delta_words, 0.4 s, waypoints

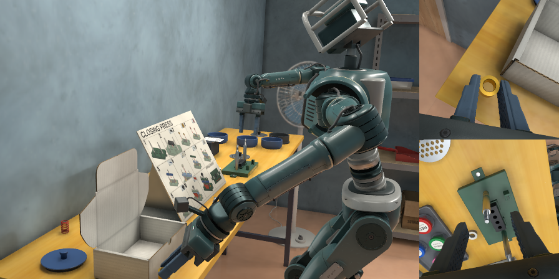R 174 391 1884, -7 99 -13, 88 0 -48, 54. L -75 478 868, -68 73 3, 4 -1 100, 24. Base. Camera 544, 1 22 97, 100 -3 0

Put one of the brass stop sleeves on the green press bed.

R right 0 L right 36 up 44 away 144 cw 12 tipright 1 close 23 B500500500
